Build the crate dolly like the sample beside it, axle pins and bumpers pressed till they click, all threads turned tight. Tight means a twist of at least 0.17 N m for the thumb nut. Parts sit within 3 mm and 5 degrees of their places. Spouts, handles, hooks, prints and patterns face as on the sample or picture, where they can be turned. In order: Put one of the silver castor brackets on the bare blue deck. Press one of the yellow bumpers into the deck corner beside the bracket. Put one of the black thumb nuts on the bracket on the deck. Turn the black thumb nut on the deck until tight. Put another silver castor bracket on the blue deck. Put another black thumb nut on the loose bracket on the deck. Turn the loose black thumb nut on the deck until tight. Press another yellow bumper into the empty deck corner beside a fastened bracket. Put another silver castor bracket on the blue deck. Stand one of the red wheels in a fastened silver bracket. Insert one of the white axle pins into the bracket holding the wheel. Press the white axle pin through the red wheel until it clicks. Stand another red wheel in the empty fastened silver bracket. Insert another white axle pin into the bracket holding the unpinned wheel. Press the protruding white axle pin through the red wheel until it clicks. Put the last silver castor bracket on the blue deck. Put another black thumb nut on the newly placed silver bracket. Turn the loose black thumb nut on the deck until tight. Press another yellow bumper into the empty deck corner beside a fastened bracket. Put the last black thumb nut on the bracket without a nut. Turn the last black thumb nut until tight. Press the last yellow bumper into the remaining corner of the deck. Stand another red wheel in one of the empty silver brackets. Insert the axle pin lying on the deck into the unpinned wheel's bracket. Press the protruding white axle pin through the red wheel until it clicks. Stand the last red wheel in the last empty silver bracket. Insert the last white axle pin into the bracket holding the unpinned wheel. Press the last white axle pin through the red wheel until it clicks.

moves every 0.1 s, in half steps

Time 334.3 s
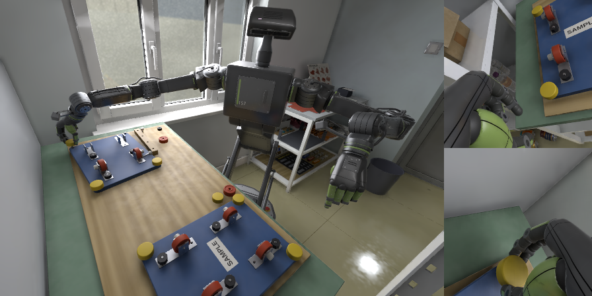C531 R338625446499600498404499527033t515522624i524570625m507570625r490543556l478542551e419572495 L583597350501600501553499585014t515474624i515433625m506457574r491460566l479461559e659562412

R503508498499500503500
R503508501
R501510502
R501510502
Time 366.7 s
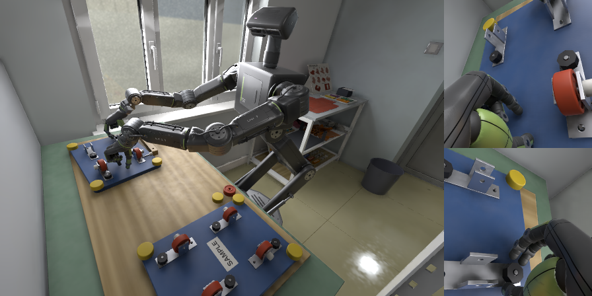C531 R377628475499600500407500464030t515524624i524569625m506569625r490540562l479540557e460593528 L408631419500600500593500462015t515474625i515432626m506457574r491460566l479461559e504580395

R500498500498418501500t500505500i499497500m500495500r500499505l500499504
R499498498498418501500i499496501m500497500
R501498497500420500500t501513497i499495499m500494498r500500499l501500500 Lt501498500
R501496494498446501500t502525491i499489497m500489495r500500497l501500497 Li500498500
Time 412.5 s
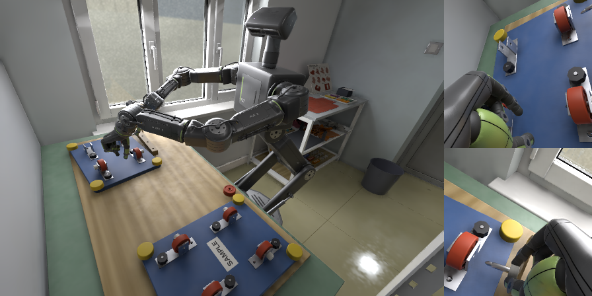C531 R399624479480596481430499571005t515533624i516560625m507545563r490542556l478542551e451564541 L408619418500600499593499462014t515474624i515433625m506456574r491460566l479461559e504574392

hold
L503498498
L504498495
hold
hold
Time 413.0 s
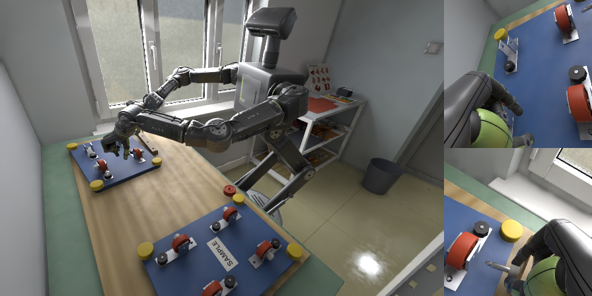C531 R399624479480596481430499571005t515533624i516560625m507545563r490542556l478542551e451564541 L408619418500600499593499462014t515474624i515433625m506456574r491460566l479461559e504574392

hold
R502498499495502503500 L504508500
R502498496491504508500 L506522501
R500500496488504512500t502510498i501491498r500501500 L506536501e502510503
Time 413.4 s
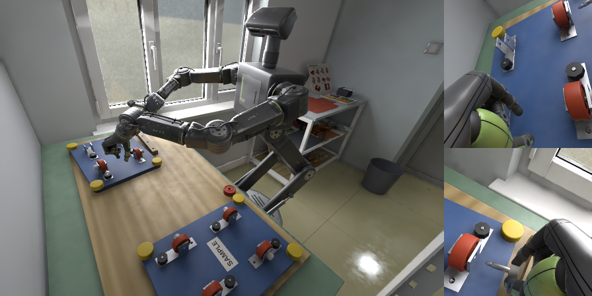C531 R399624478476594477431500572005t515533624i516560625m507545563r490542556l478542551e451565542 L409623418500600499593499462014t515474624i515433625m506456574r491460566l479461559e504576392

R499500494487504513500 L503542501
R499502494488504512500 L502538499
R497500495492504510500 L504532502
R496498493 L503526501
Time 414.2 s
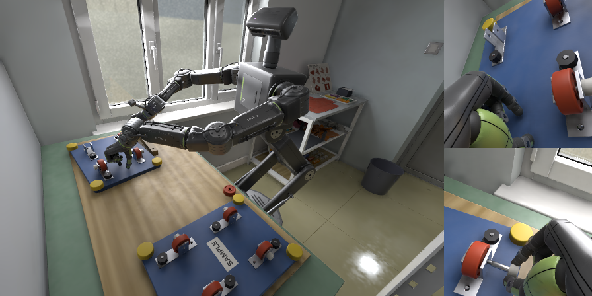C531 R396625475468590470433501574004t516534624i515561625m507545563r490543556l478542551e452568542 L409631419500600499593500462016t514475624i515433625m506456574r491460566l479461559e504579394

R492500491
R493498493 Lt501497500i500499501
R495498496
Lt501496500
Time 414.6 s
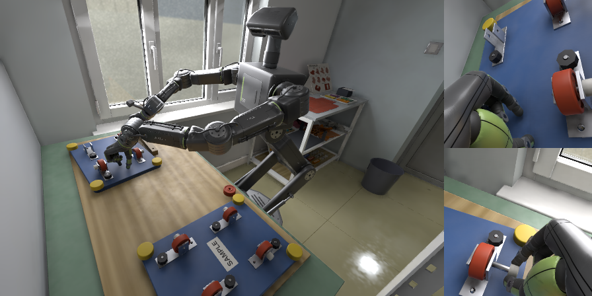C531 R395625474468590471433501574004t516534624i515561625m507545563r490543556l478542551e451568540 L408631419500600499593500462016t515476624i515434625m506457574r491460566l479461559e504579395

Li499498501
Lt501495500
Li499497501
R499498498t500513495i502486495m500500501 Lt501494499i499497500
R498498497t502526489i505473488m500500502r500500501l501499501 Li499496500
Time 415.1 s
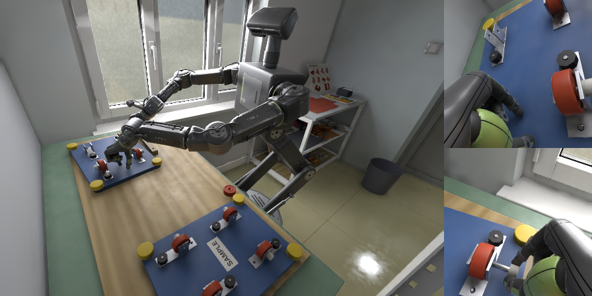C531 R395625474468590471433500574004t516534624i515561625m507545563r490543556l478542551e451568540 L409631419500600499593500462015t514476625i515434626m506457574r491460566l479461559e504579395

R496498493t504538479i508462477 Lt502494499
R493500493t505538479i509461477m499500500
R491500489t505539478i508460475r500500499l500501499 Lt502494500
R491498489t506538479m500500499 Lt502493500
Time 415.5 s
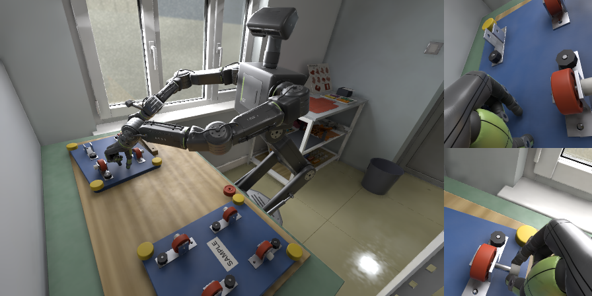C531 R394625473468590471433500574002t515536623i516560625m506545564r490543557l478541552e451568538 L409631419500600499593500462015t514475624i515433625m506456574r491460566l479461559e504579395

R490498487i509459475 Li500496501
R489500490 Lt503493499
R492500491
hold
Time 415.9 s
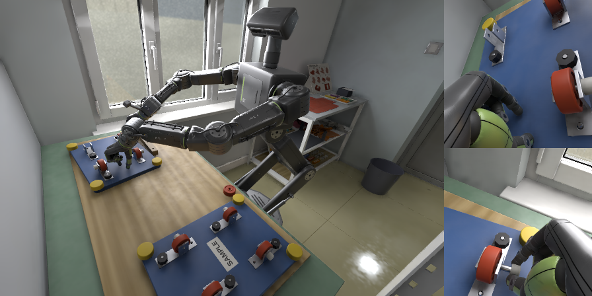C531 R393625472469590471433500574002t514536623i515561625m507545563r490543556l478542551e451568537 L409631418500600499593500462015t515474625i515432626m506456574r491460566l479461559e504579395

Li499498500
R499500498
R504500502
R504500502
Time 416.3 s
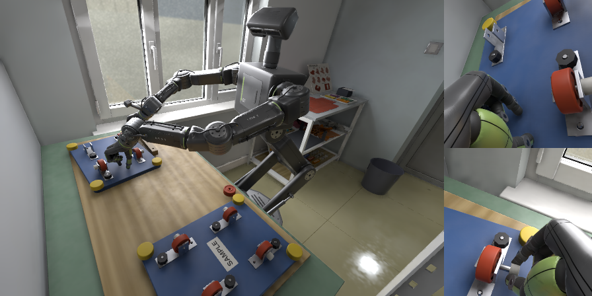C531 R393625472468590471433500574002t515536623i516561625m507545563r490543556l478542551e451568537 L409631418500600499593500462015t515474625i515432625m506456574r491460566l479461559e504579395

hold
hold
R500500500500502500500t502521492i504477491 L503514498
Rt499500500i500499500 L503502498
Rt500498500i500502500 L503484498
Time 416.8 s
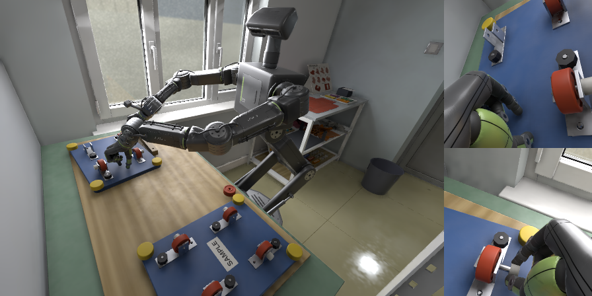C531 R393625472468590471433501575003t515535624i515561626m507545563r490543556l478542551e451568538 L409631419501600499593499462011t516470624i515432625m506456574r491460566l479461559e504579394

Rt501497500i500504500 L505462497t501499499
Rt501490500i500510500m500500502r500499502l500499501 L511442491501498502500t498504500i500501500
R503496501t501475500i500522500m500499505r500499504l500500503 L523438484500494500500t498505501
R504486500t500473500i500522500m500500506l500499503 L537442473500490500500
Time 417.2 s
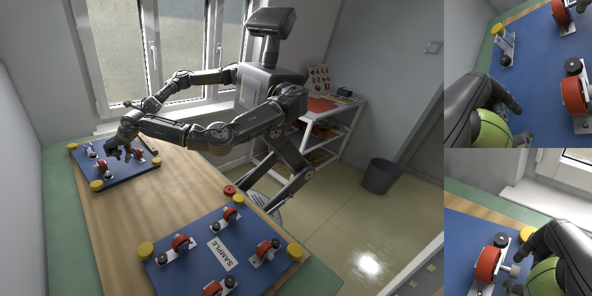C531 R393625472468590471433501575015t515527624i515569626m507545564r490542557l478541552e451568538 L410623417500600500593499464012t516471624i515431625m506456574r491460566l479461559e506576388

R504474500t500482500m500500506r500499506l501498506 L547446462500486500500i500501500
R502468499500496500500t500493500m500500506r500499505 L559452450500482500500
R500466500502492499500t500499500r500499505l500500503 L567456445500478500500e554488432
R500466500504486500500r500500502l500500502 L572458442502478499500e558484434
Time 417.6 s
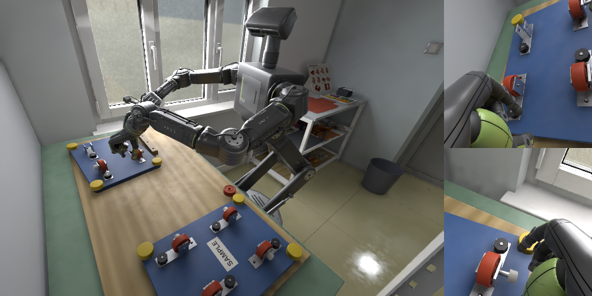C531 R393620472469590470432501573046t515505624i515588626m507544573r490541564l479539558e451566539 L421612408500600499597500475014t515473625i515432625m506457574r491460566l479461559e517574374

R499470498507480500500r500500501 L571458440502478499500
R496482498509474499500r500500501 L571460440502478499500
R494492499511470498500 L569462441499478498500
R496498498512466500500 L562464448499480498500
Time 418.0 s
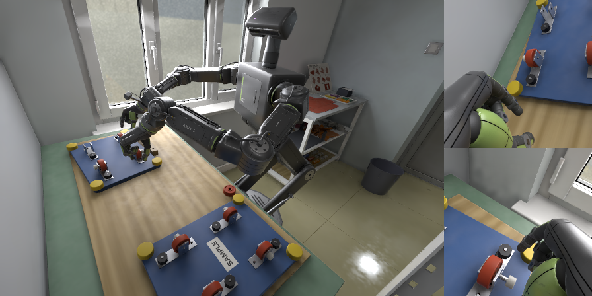C531 R392615472475593471419496559046t515505624i515588626m507544574r490540566l478539559e451563542 L438602393500600500600500494014t515473625i515432625m506457574r491460566l479461559e530571362

R496498498512466500500e501488513 L553468456500482500500
R494498499512466500500 L543476467502486499500
R493498497509464499500 L530482477501492497500
R496500498511464498500 L516490488499496498500
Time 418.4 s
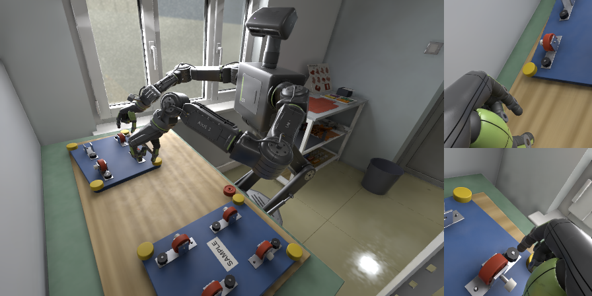C531 R391616471483595474406493535046t515505624i515588626m507544574r490540566l478539559e452561546 L447597385501600500600499505014t515473625i515432625m506457574r491460566l479461559e539569357

R494500499512464500500
R496500498512464500500
R496498498512466500500e500490504
R496498498512466500500
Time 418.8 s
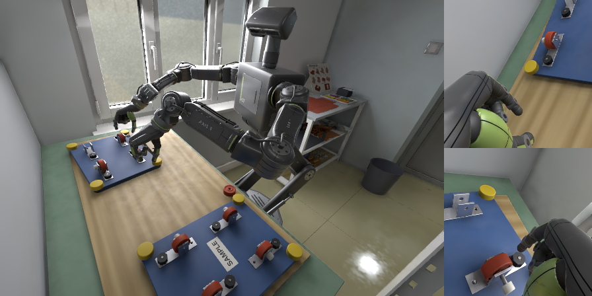C531 R390616470489597479401491511046t515505624i515588626m507544574r490540566l478539559e452559548 L448597385501600499600499505014t515473625i515432625m506457574r491460566l479461559e539569357

R496500498511464498500
R496500498511464498500
R495498496510466501500
R495498496512466500500
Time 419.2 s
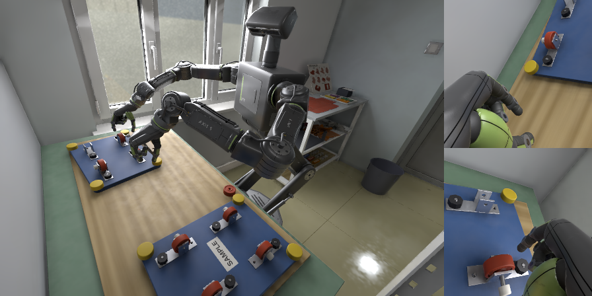C531 R389617470495599485402492484046t515505624i515588626m507544574r490540566l478539559e452558549 L448597385501600499600499505014t515473625i515432625m506457574r491460566l479461559e539569357

R497500495512464500500e495488489
R497500495512464500500
R496500498512466500500
R499498498509470499500
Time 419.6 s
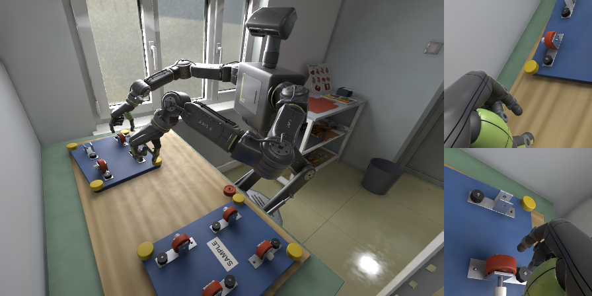C531 R388617469498600494411496455046t515505624i515588626m507544574r490540566l478539559e452556547 L448597385501600499600499505014t515473625i515432625m506457574r491460566l479461559e539569357

R499498498509474499500
R499500498507480500500
R501498497504484500500
hold
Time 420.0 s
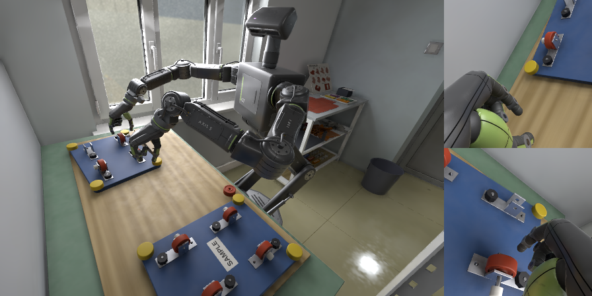C531 R388617469499600499419499441046t515505624i515588626m507544574r490540566l478539559e451556545 L447597385501600499600499505014t515473625i515432625m506457574r491460566l479461559e539569357

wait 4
L501498502
hold
hold
hold
R503506501
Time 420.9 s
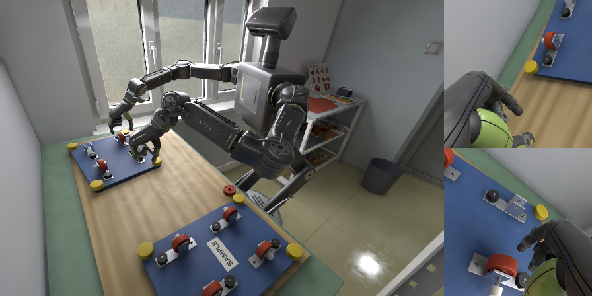C531 R388617469499600500420499441046t515505624i515588626m507544574r490540566l478539559e451556545 L447597385501600499600499505014t515473625i515432625m506457574r491460566l479461559e539569357

R504516502
R504524502500498500500
R504526502
R503522501
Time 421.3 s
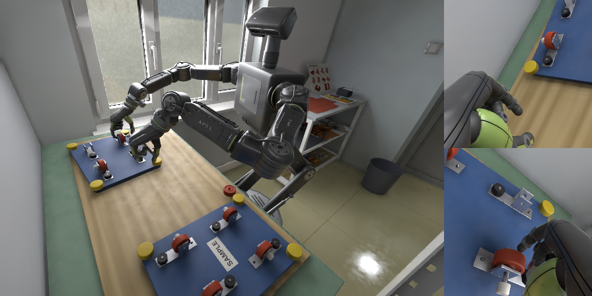C531 R388623469500600500420499440046t515505624i515588626m507544574r490540566l478539559e451559545 L447597385501600499600499505014t515473625i515432625m506457574r491460566l479461559e539569357

R501514502
R501506502
R503502501
hold
Rt500504501i500497500
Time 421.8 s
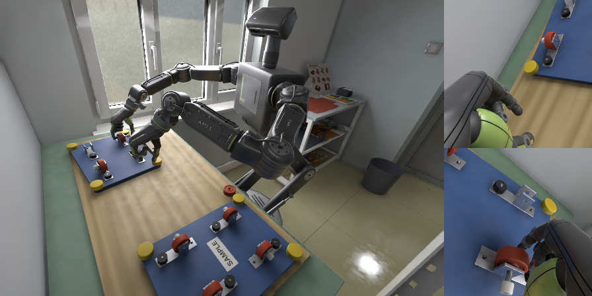C531 R388625469499600500420499440046t515505624i515588626m507544574r490540566l478539559e451560545 L447597385501600499600499505014t515473625i515432625m506457574r491460566l479461559e539569357

Rt500510500i500492500r500500499
Rt500503500i500498500r500499500
Rt500512499i500489499m500500499r500500499l501500499
Rt500499500i500499500m499500500r500500501l501500500
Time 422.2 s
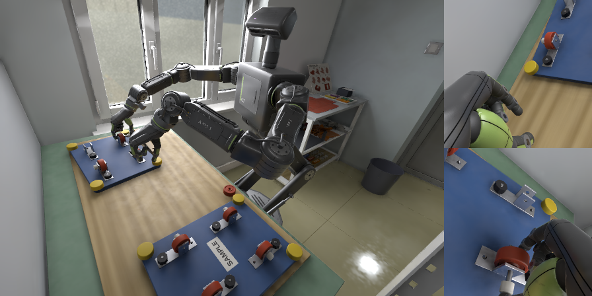C531 R388625469499600500420499440035t515512624i515581625m507544573r490540566l479539559e451560545 L447597385501600499600499505014t515473625i515432625m506457574r491460566l479461559e539569357

Rt500504500i500495500r500500499
R501496502500502500500t500502500i500497500r500500501
Rt501512499i501488499m500500499r500500499l500500499
R503498501500500500500t502522497i502478496m501500497r500500497l500500497
R502498499t503535492i504466491
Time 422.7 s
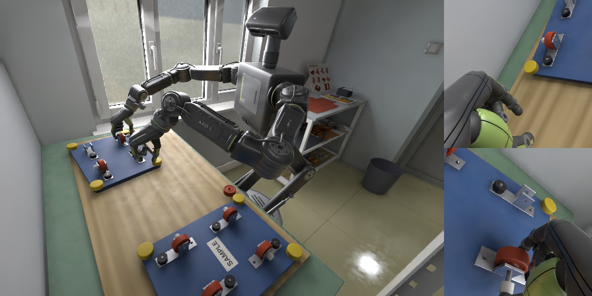C531 R388625469500600500420499440034t515513624i516580625m506544572r490540565l479539558e451560545 L447597385501600499600499505014t515473625i515432625m506457574r491460566l479461559e539569357

R499496498500502500500t503539489i504462488m500500497r500500497l501500497
R498496497t504539489i504462488m500500497r500500497l501501498
R501496497500502500500t501525492i504463487m500500497r500500497l501501498
R501496497500504500500t502531488i504460484m500500497r500500497l500500498
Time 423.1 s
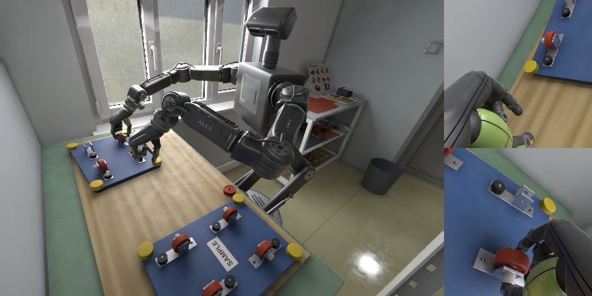C531 R387625468500600500419500442021t517523624i520575625m506544568r490540561l479540555e451560544 L447597385501600499600499505014t515473625i515432625m506457574r491460566l479461559e539569357

R500498496500504500500i501461484m500500497r500500497l500500498
Rt503533487m500500497l500500498
Rt505535487i504464485m500500497r500501498l500501498 L501498502
hold
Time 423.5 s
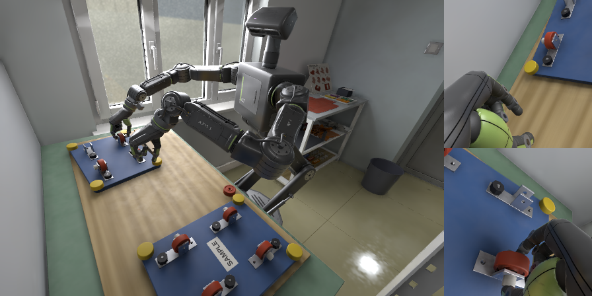C531 R387625468500600500418500443022t514521624i516572625m506544565r490540558l479540552e451560543 L447597385501600499600499505014t515473625i515432625m506457574r491460566l479461559e539569357

hold
R499496503t506536487m500501499r499501499l500501499
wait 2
Rt505528492i505472491r500501500
Rt502510498i502490498
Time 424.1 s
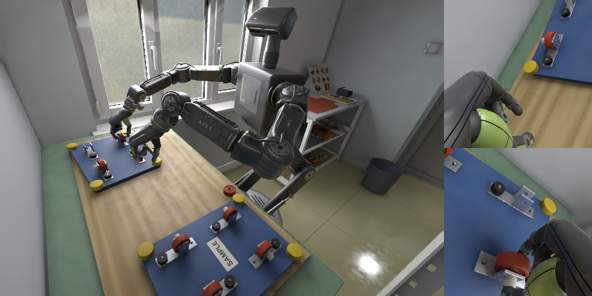C531 R387625467500600500418500442023t514521624i515572625m506545563r490542556l478542551e451560542 L447597385501600499600499505014t515473625i515432625m506457574r491460566l479461559e539569357

Rt500499500i500501500r500499500
Rt500497500i499503500r500499500
Rt499496500i499505500
Rt500491500i500509500m500499505r500499502l500500503
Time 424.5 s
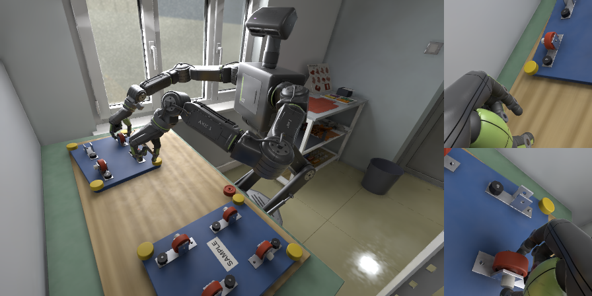C531 R386624468500600500418500443030t514517624i514577625m506545563r490541557l478542551e451560542 L447597385501600499600499505014t515473625i515432625m506457574r491460566l479461559e539569357

Rt500493500i500507500m500498507r500499506l500499504
Rt501497500i501502500m500498508l501498506
Rm500500506l500499503
Rr500500502
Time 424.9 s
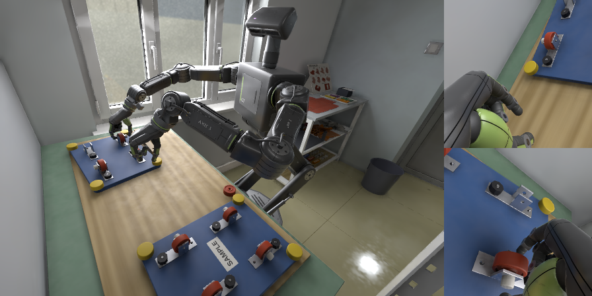C531 R387624468500600500418500443036t515512624i515581625m506543572r490540562l478540556e451560542 L447597385501600499600499505014t515473625i515432625m506457574r491460566l479461559e539569357

Rm500501502r500500502l500500502
Rr500500502
Rm500500501r500500502
R503496501 L503498501t500506500i500495500
R503488501r500501501l500499501 L510500501502506499500t500517500i500483500
R503476501e501484502 L518504503505510497500t500517500
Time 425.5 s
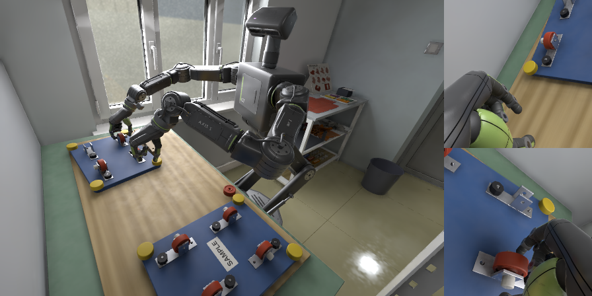C531 R387624468500600500418500443036t515512624i515581625m506544574r490540565l478540558e451560543 L448597385501600500600499505019t515477625i515429626m506457574r491460566l479461559e540569357

R508462502 L525508503506516494500
R517452501500498500500l501500501 L531510505507522493500
R531444500500494500500 L539516507508528490500
R546436498500492500500 L542516507510532489500
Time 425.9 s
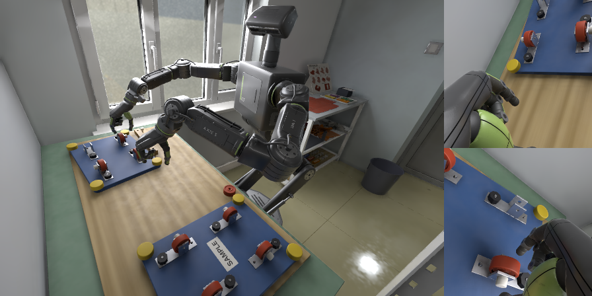C531 R389616468500600500419500442036t515512624i515581625m506544574r490540566l479539560e451554546 L453600386506600504599494491040t515491625i515416625m506457574r491460566l479461559e544569355

R560434498500490500500 L544516506512534488500
R572438498500488500500e511464533 L545516508512534488500
R570444499500488500500 L546516507512532488500e516510495
R564454501502490499500 L547518508512532488500e512504497
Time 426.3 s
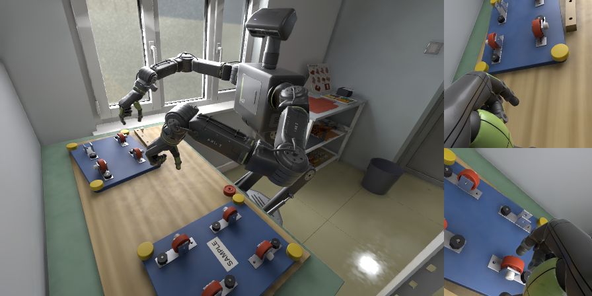C531 R404602467499600500424499435036t515512624i515581625m506544574r490540566l479539560e454547554 L465604388518598510592487462041t515491625i515415625m506457574r491460566l479461559e548572354

R548460499499492498500 L545516508512534488500
R535476500499494498500 L545522508511534487500
R519486500 L543518509510534489500
R508494502502498499500 L545518508510534489500
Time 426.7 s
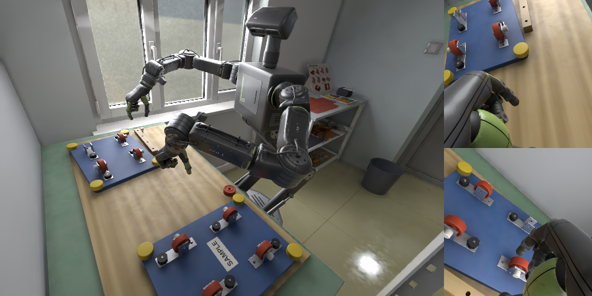C531 R412596467499600499427499432036t515512624i515581625m506544574r490540566l479539560e455544557 L473608389528595512580484442041t515491625i515415625m506457574r491460566l479461559e550573354

L545518508512534488500
L546518510511532487500
L546518510511532487500
L546518510512534488500
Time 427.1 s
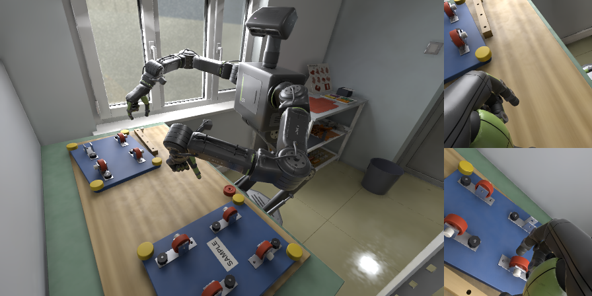C531 R412596467500600500427500431036t515512624i515581625m506544574r490540566l479539560e455544557 L485612391540591511559484421041t515491625i515415625m506457574r491460566l479461559e551575354

L546518510512534488500
L546518510509534488500
L544518511510534489500
L546518510512532488500
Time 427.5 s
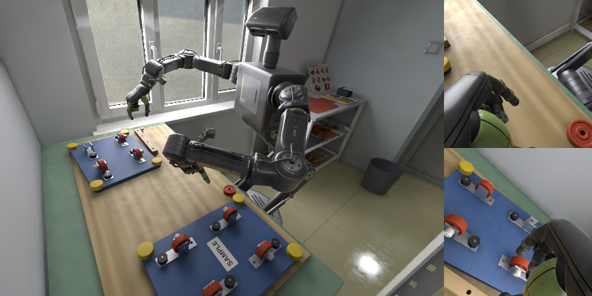C531 R412596467500600500427500431036t515512624i515581625m506544574r490540566l479539560e455544557 L495617393550586507535487407041t515491625i515415625m506457574r491460566l479461559e550578355

L546518510511532487500
L546518510509534488500e491508505
L547518511510534489500e492502502
L544518511512532488500e493494500
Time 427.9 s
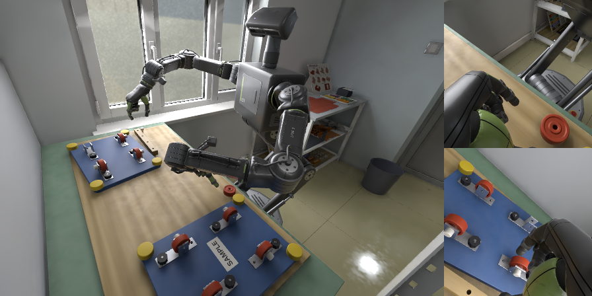C531 R412596467500600500427500431036t515512624i515581625m506544574r490540566l479539560e455544557 L504620394558582501513492401041t515491625i515415625m506457574r491460566l479461559e549580356

L540516508510528489500e491494501
L533512508507524493500e491494501
L528510507506520494500e493492500
L519506505504514495500e493494500
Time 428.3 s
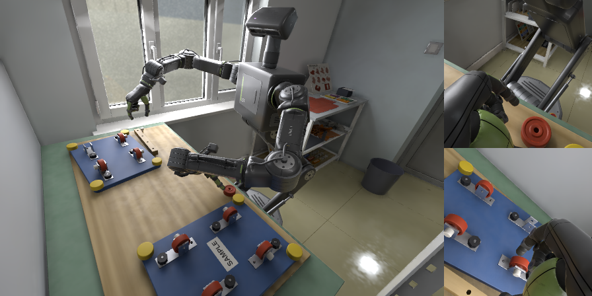C531 R412596467500600500427500431036t515512624i515581625m506544574r490540566l479539560e455544557 L512624396563577493490499400041t515491625i515415625m506457574r491460566l479461559e548579356

L511502503e496498500
L506500501502502499500e498500501
L503498501
L501498502
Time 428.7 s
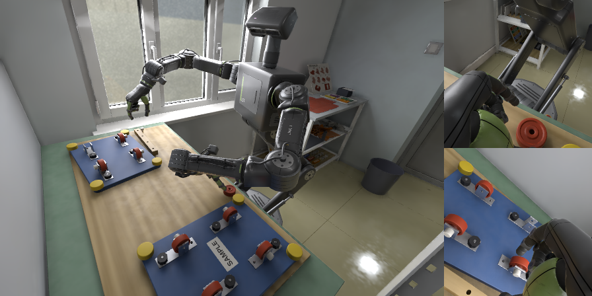C531 R412596467500600500427500431036t515512624i515581625m506544574r490540566l479539560e455544557 L514624396564577492487501401041t515491625i515415625m506457574r491460566l479461559e547578356

hold
hold
L504506500
L509514499
L513524499497500499500
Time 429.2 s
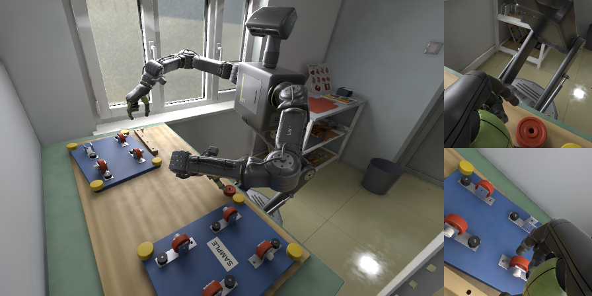C531 R412596467500600500427500431036t515512624i515581625m506544574r490540566l479539560e455544557 L514626396564577492487501401041t515491625i515415625m506457574r491460566l479461559e548579356

L515530498
L515530498
L513526499
L512520500
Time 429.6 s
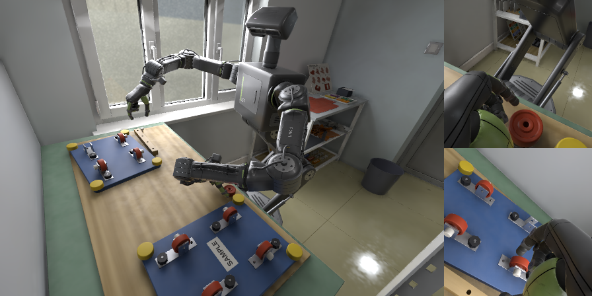C531 R412596467500600500427500431036t515512624i515581625m506544574r490540566l479539560e455544557 L517632395564576492487500401041t515491625i515415625m506457574r491460566l479461559e550581356

L509514499
hold
L503500501
Lt500495500i500505500
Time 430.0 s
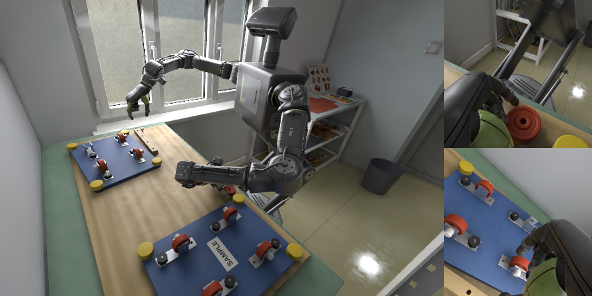C531 R412596467500600500427500431036t515512624i515581625m506544574r490540566l479539560e455544557 L518635395564576492487500401041t515491625i515415625m506457574r491460566l479461559e551582356

hold
Li500505500
Lt500497500i500505500
Lt500497500i500505500
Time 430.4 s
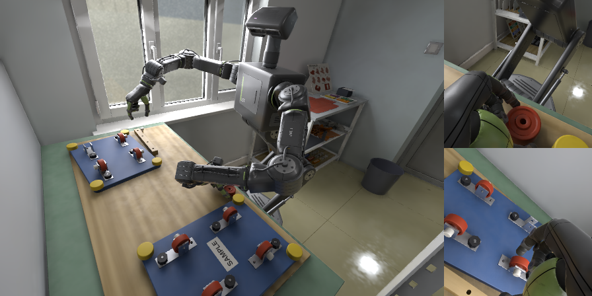C531 R412596467500600500427500431036t515512624i515581625m506544574r490540566l479539560e455544557 L518635395564576492487500401033t515487625i515422626m506457574r491460566l479461559e551582356

Lt500497500i500505500
Lt500496500i500506500
Lt500499500i500502500
Lt501493499i501507499m500500499r500500499l500500499
Lt501486498i502513497m500500497r500500497l500500497
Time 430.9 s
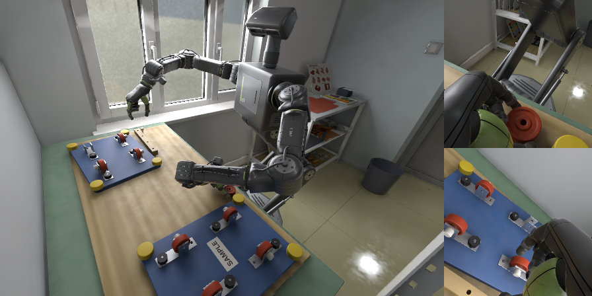C531 R412596467500600500427500431036t515512624i515581625m506544574r490540566l479539560e455544557 L518635395564576492487500401028t515484625i515426626m506457574r491460565l479461559e551582356

Lt501482497i502517496
Lm500500497r500500497l501499497
Lt501481496i502518496m500500497r499500497l501499498
Lm500500497l501499498
Lm500500497r500500497l500500498
Re499508498
